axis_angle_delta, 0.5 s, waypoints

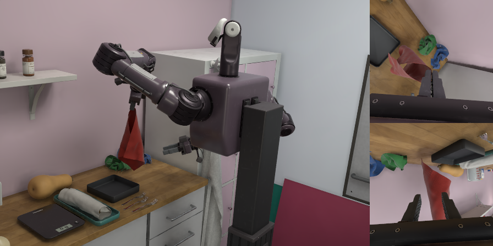R 439 -105 1048, 71 63 -31, -66 75 -1, 39. L 544 18 1260, 49 -25 -83, 55 -65 53, 2. Base. Camera -764 1255 1708, 60 -75 -27, -77 -64 6

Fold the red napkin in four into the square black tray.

right position: 0.0 0.0 0.1; rotation: 0.47 -0.01 0.88 0.4
left position: 0.0 0.7 -0.1; rotation: 0.51 -0.25 -0.82 19.0; gripper: 0.3
base: 0.0 0.0 0.0
